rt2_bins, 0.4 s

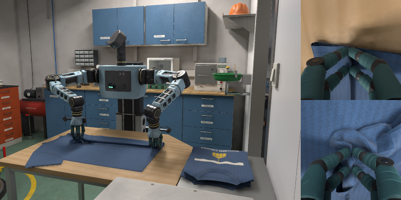R 432 -117 31, 0 0 -100, -98 -19 0, 0, tips 18 -7 132, 19 9 132, -19 8 132, -19 -9 132. L 406 366 23, -34 0 -94, 94 0 -34, 0, tips 19 2 131, 19 -11 132, -19 -10 133, -19 5 132. Base. Camera 1672 752 493, -94 -31 -16, -32 95 0

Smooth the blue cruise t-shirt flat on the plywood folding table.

0 128 128 128 128 128 128 255 128 128 128 128 128 128 128 128 128 128 128 128 130 128 129 128 124 128 255 128 134 131 128 122 131 128 122 131 128 135 132 128 128 128
